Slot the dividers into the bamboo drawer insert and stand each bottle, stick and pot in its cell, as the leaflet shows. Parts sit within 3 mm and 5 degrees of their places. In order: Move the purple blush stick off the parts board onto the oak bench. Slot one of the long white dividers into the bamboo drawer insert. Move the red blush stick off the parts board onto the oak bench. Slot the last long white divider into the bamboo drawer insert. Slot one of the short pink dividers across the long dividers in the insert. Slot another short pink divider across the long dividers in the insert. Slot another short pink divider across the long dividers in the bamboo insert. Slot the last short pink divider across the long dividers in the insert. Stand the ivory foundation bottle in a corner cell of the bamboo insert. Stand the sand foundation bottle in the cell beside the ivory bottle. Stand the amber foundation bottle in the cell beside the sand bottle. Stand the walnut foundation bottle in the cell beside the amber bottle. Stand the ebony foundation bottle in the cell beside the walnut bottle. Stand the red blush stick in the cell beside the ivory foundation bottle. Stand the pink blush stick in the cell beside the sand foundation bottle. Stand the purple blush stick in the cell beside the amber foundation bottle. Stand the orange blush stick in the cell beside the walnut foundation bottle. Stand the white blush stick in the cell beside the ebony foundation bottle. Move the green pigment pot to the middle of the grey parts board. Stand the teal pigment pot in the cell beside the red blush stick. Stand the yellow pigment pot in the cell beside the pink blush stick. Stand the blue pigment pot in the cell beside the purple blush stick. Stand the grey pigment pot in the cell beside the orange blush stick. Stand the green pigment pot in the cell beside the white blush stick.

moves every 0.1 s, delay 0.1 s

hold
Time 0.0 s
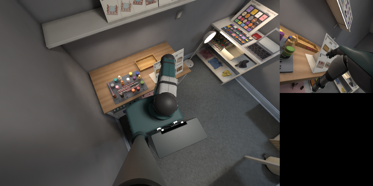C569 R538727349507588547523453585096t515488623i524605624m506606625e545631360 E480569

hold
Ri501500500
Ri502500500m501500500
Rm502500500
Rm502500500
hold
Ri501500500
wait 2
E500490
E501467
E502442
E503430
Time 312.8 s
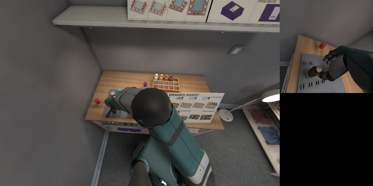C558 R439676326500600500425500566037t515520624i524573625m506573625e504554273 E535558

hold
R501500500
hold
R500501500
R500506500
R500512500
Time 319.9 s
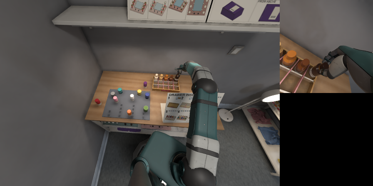C558 R597676419500600500526500596018t514530624i524563625m506563625e572589311 E535558

R499516499502500499500
R499521499
R499521500500500500500
R500516500
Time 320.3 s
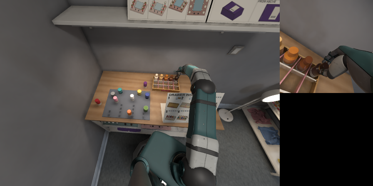C558 R596683418500600501526499597018t514530624i524563625m506563625e572591312 E535558

R500511499
hold
R500501500
hold
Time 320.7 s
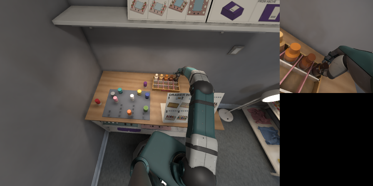C558 R596687418500600501526499597018t514530624i524563625m506563625e572595313 E535558

hold
Rt500512497i499494498m500493497
Rt500504499i500498499m500498499
Rt500499500i500501500m500501500
Rt500497500i500503500m500503500
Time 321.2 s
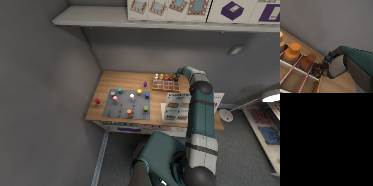C558 R596688418500600501526499597018t514529624i524563625m506563625e572595313 E535558

Rt500495500i500505500m500505500
Rt500491500i500509500m500509500
Rt501494500i500507500m500507500
Rt501497500i500504500
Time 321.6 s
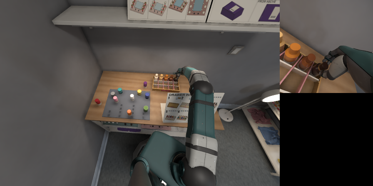C558 R596687418500600501526499597030t514524624i524569625m506569626e572595313 E535558

hold
Rm501500500
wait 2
R500498500
R500488500
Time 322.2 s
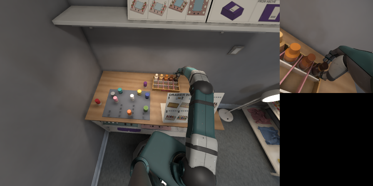C558 R596687418500600501526499597037t515520624i524573625m507573626e572595313 E535558

R497477499500499500500
R483473494500496499500
R468476488500493498500
R456486485500490497500
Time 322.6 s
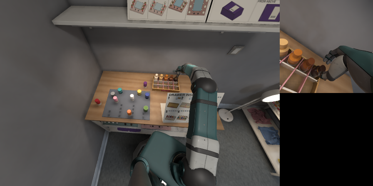C558 R591678417501600502522498597037t515521624i524573625m507573626e570588311 E535558

R449495483500488497500
R447500482500488497500
R447500482500488497500
R447500482500487496500
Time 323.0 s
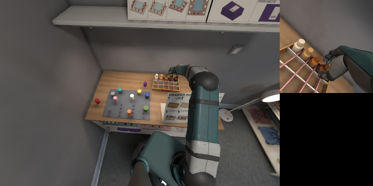C558 R570676409506600503505497600037t515521624i524573625m507573626e561574307 E535558

R447500483500487496500
R446500483501487497500
R446500482501487497500
R446500481501487497500
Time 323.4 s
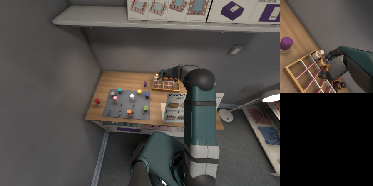C558 R548676401511599506485495599037t515521624i524573625m507573626e551567304 E535558

R446500482501486497500
R446500482501486497500
R446500482501486497500
R446500481501486497500
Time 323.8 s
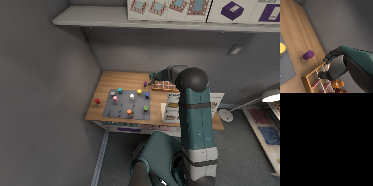C558 R525676394515598511465495593037t515521624i524573625m507573626e542563301 E535558

R446500481501486497500
R446500482502486497500
R446500481502486497500
R446500481502486497500
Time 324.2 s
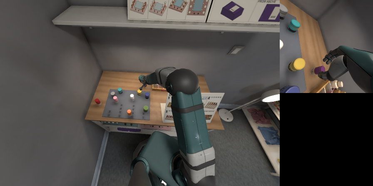C558 R502676386517597517445495583037t515521624i524573625m507573626e532562297 E535558

R446500481502486497500
R447500481502486497500
R446500481502486497500
R446500480503486498500
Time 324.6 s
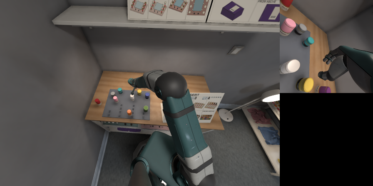C558 R480676378517596524428496569037t515521624i524573625m507573626e522562294 E535558

R447500480503486498500
R447500481503486498500
R447500481503487498500
R447500480503487498500
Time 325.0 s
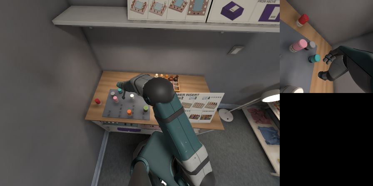C558 R460676371516594531416496555037t515521624i524573625m507573626e512564290 E535558

R447500480503487498500
R448500480503487498500
R448500480503487498500
R447501480503487498500
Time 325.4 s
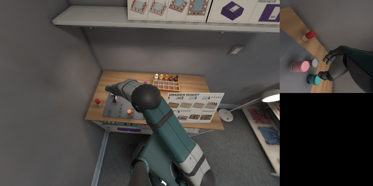C558 R434676362512592538406498535037t515521624i524573625m507573626e503568287 E535558

R447500480504488499500
R448500480504488499500
R449501480504488498500
R451505481503489499500
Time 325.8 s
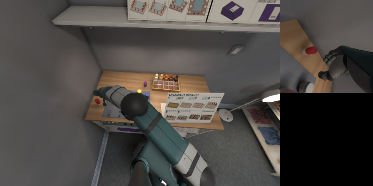C558 R412676355507589545401499517037t515521624i524573625m507573626e493576283 E535558

R456510483503491499500
R472514489502494500500
R489516495
R498512498
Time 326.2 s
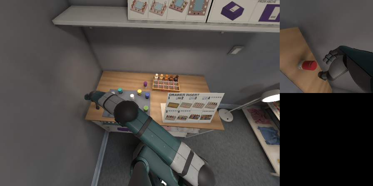C558 R397681349503587549400500506037t515521624i524573625m507573626e485587281 E535558

R500507499
hold
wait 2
Rt500496500i500504500m500504500
hold
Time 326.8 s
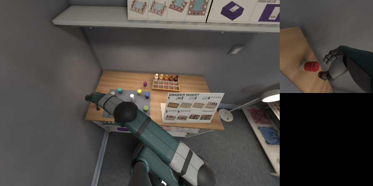C558 R396684349503587549400500506037t515521624i524573625m507573626e484589281 E535558

hold
hold
Ri500501500
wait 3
R501503499
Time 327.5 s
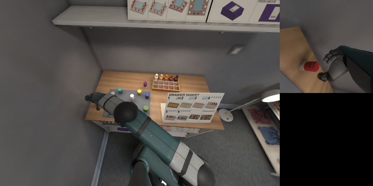C558 R396684349503587549400500506045t515517624i524577625m507577626e484589281 E535558

R501510499
R500516500
R500519500
R500518500
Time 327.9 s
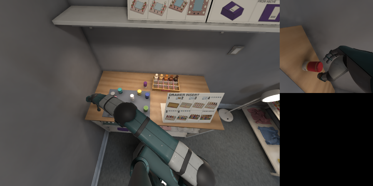C558 R396689349503587549400500506045t515517624i524577625m507577626e484592281 E535558

R500515499
R500510500
hold
hold
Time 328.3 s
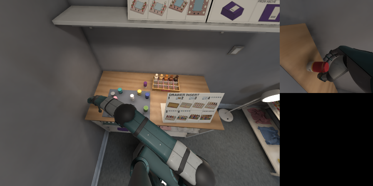C558 R396694349503587549400500506045t515517624i524577625m507577626e483597282 E535558

hold
hold
Rt500505500i500495500m500494500
hold
Rt500505500i500495500m500494500
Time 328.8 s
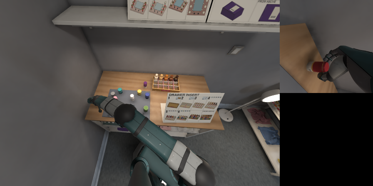C558 R396694349503587549400500506040t515519624i524575625m507574626e483597282 E535558

Rt500504500i500495500m500494500
Rt500504500i500495500m500494500
Rt500499500i500495500m500499500
Rt500503500i500499500m500498499
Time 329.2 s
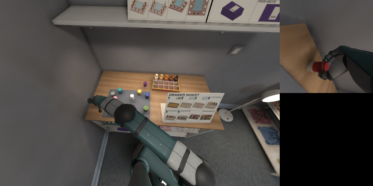C558 R396694349503587549400500506032t515521625i524569626m507568626e483597282 E535558

Rt501509498i499498499m499496498
Rt501515497i499496499m499494498
Rt501515497i499494499m500493498
R500493500i499493499m500492498
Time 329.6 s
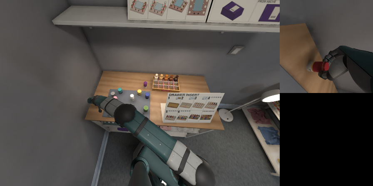C558 R396694349503587549400500506030t515523624i524569625m506568626e483597282 E535558

R500481500i499493498
R502466501
R506454502500501500500
R517454506500502500500
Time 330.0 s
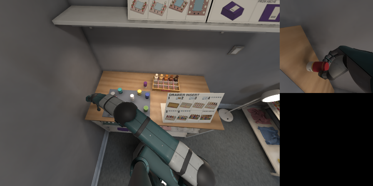C558 R397684349503587549400500506030t515523624i524569625m506568626e484591281 E535558

R531463513500504500500
R543477518500506500500
R549490521499508499500
R551497522499508499500
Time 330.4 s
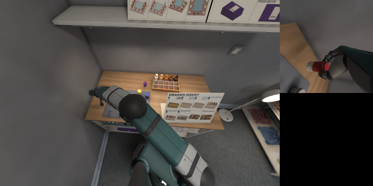C558 R411670355506587549401499513030t515523624i524569625m506568626e492575281 E535558

R552500523500508500500
R552500523500508500500
R552499523500509500500
R553500523500509500500
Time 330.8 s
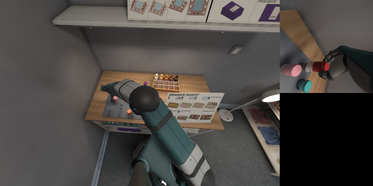C558 R433670364512587547403500525030t515523624i524569625m506568626e501567285 E535558

R553500524500509499500
R552500524500509499500
R552499523500509500500
R553500522500509500500t499514497
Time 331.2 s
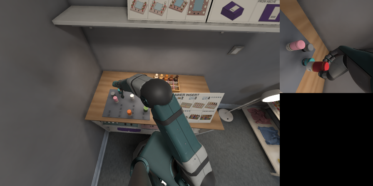C558 R456670374519587545408500538030t515523624i524569625m506568626e510563288 E535558

R553499523500509500500
R553499523500510500500
R553500523500510500500
R553500523500509499500
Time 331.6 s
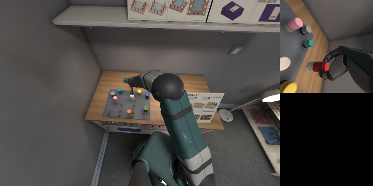C558 R478670384525587542414499551030t514523624i524568625m506568626e519561292 E535558

R553500523500509499500
R553500523500510500500
R553500523500510500500
R553499523500509500500
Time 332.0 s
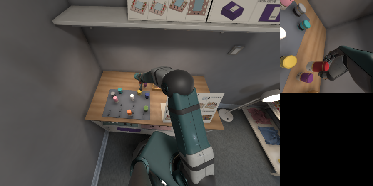C558 R501670394531587538423500563030t514523624i524568625m506568626e528562297 E535558

R553499522500509500500
R553499522500509500500
R553500522500509500500
R550506521501508500500
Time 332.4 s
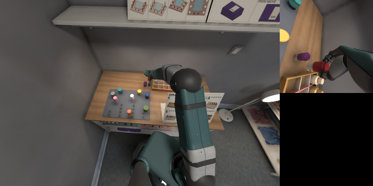C558 R523670403536587533432500573030t514523624i524568625m506568626e537564301 E535558

R544517519501507500500
R532523513500505500500
R516523506
R505517501
